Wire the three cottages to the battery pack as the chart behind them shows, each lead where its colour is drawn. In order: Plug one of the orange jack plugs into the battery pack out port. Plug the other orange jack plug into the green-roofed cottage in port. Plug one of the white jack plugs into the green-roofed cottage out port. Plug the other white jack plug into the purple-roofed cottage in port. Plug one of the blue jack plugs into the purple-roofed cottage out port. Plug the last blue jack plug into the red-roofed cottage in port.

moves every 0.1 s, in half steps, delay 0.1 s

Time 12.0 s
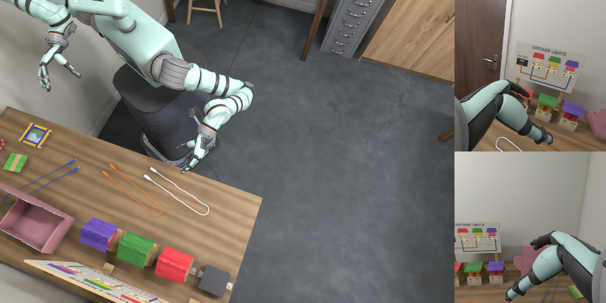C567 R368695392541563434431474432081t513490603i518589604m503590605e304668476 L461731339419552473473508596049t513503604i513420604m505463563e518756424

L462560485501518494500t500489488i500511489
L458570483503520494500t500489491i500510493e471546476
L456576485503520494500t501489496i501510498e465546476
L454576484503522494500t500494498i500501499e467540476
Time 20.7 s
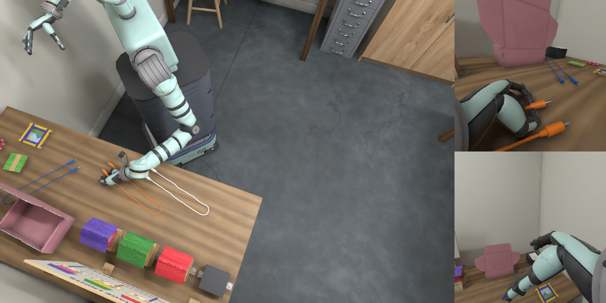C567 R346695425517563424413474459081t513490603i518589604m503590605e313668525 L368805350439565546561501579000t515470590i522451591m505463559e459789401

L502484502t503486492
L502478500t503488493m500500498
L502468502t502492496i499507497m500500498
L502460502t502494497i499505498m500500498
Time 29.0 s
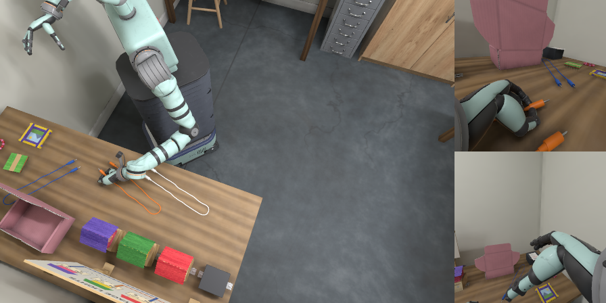C567 R346695425517563424413474459081t513490603i518589604m503590605e313668525 L366803350441564549563500577000t515468590i515450591m505463556e458788397

L500464502m500500498
L502474502t501494497i501506497
L502484502m500499498
hold
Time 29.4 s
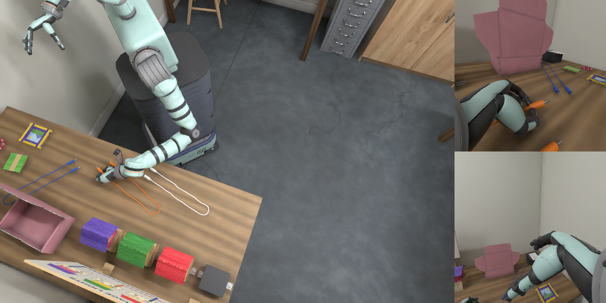C567 R346695425517563424413474459081t513490603i518589604m503590605e313668525 L366796350441564549563500577000t515469590i515449591m505463554e460786394

hold
hold
L500506502t501491496i502508496
L500518502t501490495i502509495e489508511
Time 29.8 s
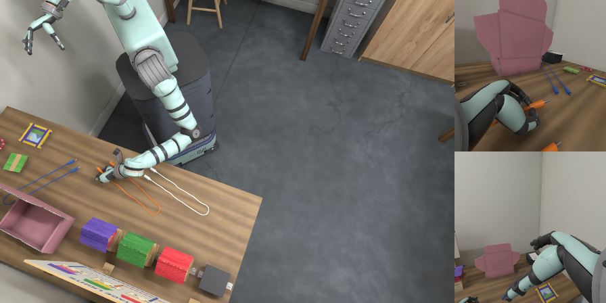C567 R346695425517563424413474459081t513490603i518589604m503590605e313668525 L366796350441564549563500577000t515469590i515449591m505462552e460786394

L500528502i502510495e486512514
L502534502500502500500e488510515
L502530502e491508511
L500522502t501491496i501509496
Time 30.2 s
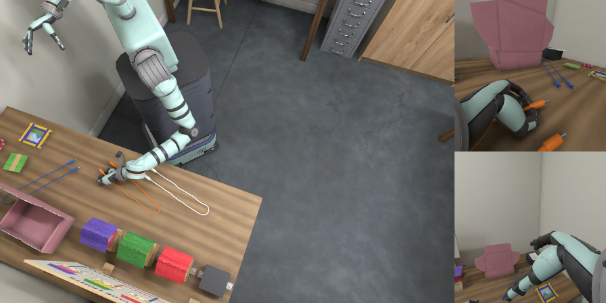C567 R346695425517563424413474459081t513490603i518589604m503590605e313668525 L366803350441564550564500577000t515468590i516449591m505462552e458788397

L500510502t500497499i500503499
L502500502t500501500i500499500
Lt500501500
Lt500502500i500498500
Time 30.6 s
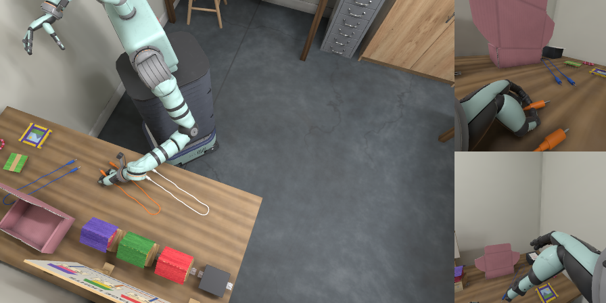C567 R346695425517563424413474459081t513490603i518589604m503590605e313668525 L366805350441564549564500577002t515469591i516448592m505462552e457789398

Lt500503500i500498500
Lt499508500i499494500m500500502
Lt498513500i498491499m500501504
Lt498513500i498490499m500501508
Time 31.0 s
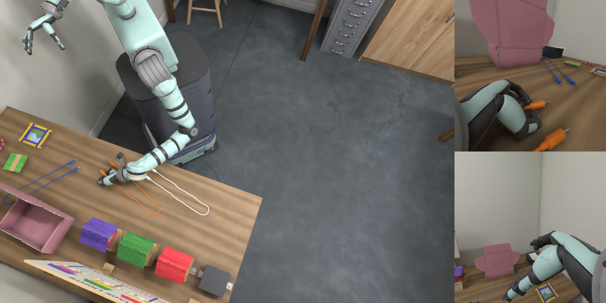C567 R346695425517563424413474459081t513490603i518589604m503590605e313668525 L366805350441564549564500577008t515474590i515444592m505462553e457789398

Lt498511500i498492500m500500507
L500496502i498495500m500500509
L500488502t499499500i499501500m500500504
L502478498t501487497i502512497m500501500
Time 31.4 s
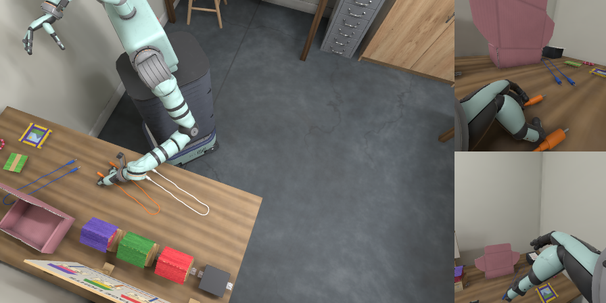C567 R346695425517563424413474459081t513490603i518589604m503590605e313668525 L366805350441564549564500577024t513486590i513436591m505463562e457789398

L515472490t502478493i503520492
L528468481t501501500i500500501m500500499
L535468474t500506502i499494503
L538472472i498491505m500499501
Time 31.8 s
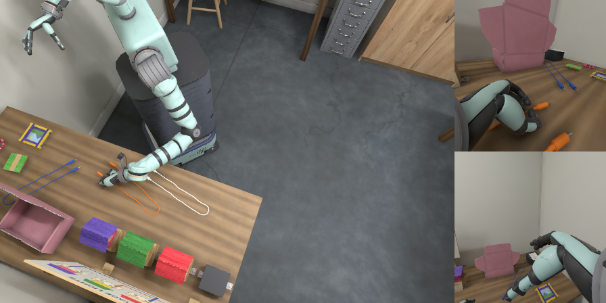C567 R346695425517563424413474459081t513490603i518589604m503590605e313668525 L370799346441564549564500577007t514474588i515446589m505464561e460786395

L529478477
L518484484
L511490493
hold
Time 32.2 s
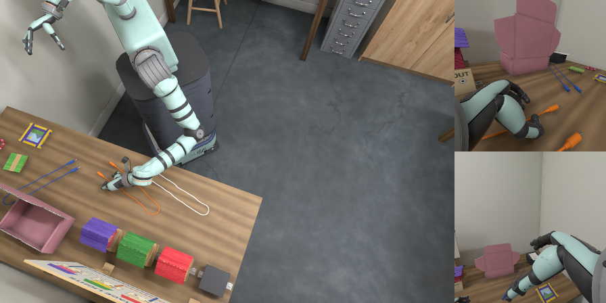C567 R346695425517563424413474459081t513490603i518589604m503590605e313668525 L375796341441564549564500577016t514481590i514441592m505463562e465782391

L502496502
hold
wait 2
L489502507500498500500
L476506511500494500500e478518513
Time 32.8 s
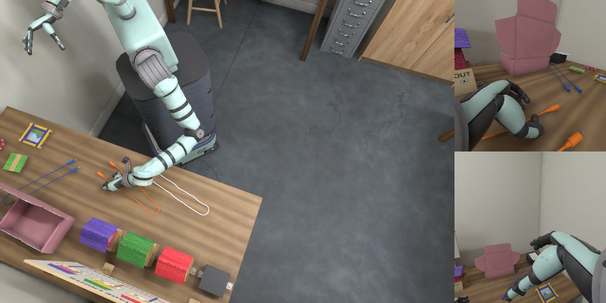C567 R346695425517563424413474459081t513490603i518589604m503590605e313668525 L375796341441564549564500577016t514481590i514441592m505463562e465782391

L462512517498490500500
L451518522498490500500
L453518522500490500500
L459518519500490500500
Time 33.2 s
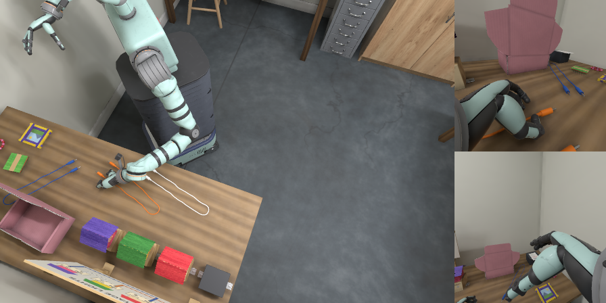C567 R346695425517563424413474459081t513490603i518589604m503590605e313668525 L366800345438564545559500581016t514481590i514441592m505463562e459787395

L472518515
L485518510
L491516507
L493514505
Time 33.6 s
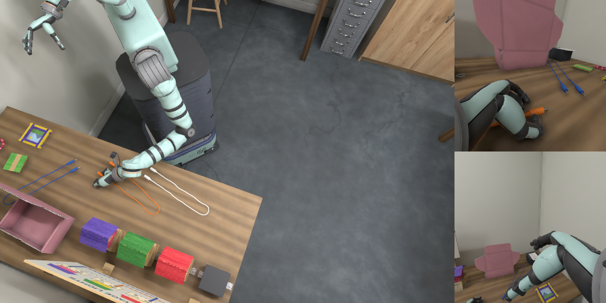C567 R346695425517563424413474459081t513490603i518589604m503590605e313668525 L361805347437564543556500583016t514481590i514441592m505463562e454790398

hold
L500504504t500500501
L500504504
Lt499501501i499499501
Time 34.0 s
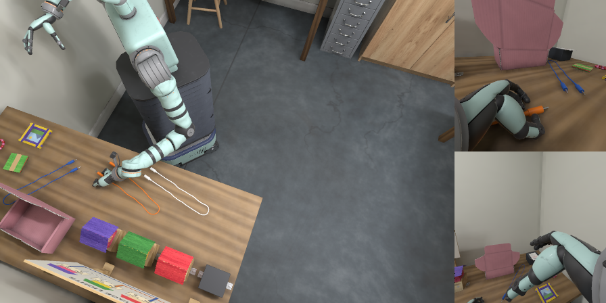C567 R346695425517563424413474459081t513490603i518589604m503590605e313668525 L360805347436564543556500583016t515480590i514441591m505463562e453790399

hold
Lt499498500i500502501
Lt500495500i500504501
hold
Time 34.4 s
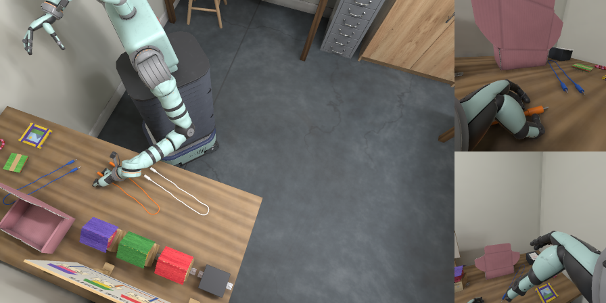C567 R346695425517563424413474459081t513490603i518589604m503590605e313668525 L360805348436564542556500583015t515480590i514441591m505463562e453790399

Li500505500
hold
Li500504500
Lt499498500i500504501
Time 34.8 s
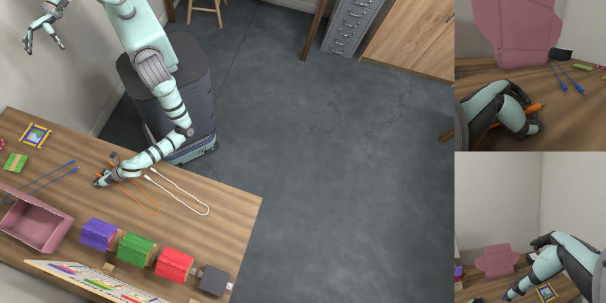C567 R346695425517563424413474459081t513490603i518589604m503590605e313668525 L360805348436564542556501583009t515476590i515445591m505463562e453790399

Lt499497500i500504501
Li500504500
Lt499497500i500505500
Lt499499500
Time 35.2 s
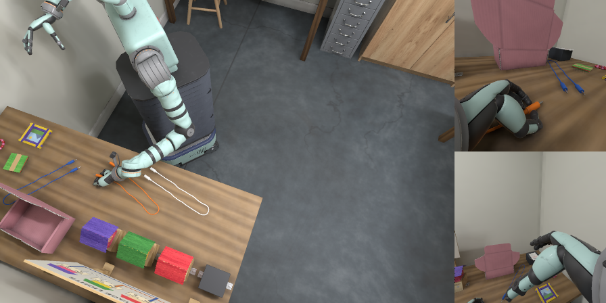C567 R346695425517563424413474459081t513490603i518589604m503590605e313668525 L360805348436564542556500583006t515474590i515448591m505463562e453790399

Lt499502500i500505500
Lt500499499i501502499
Lt500493496i501507496m500500498
Lt501487494i502510494m500500497
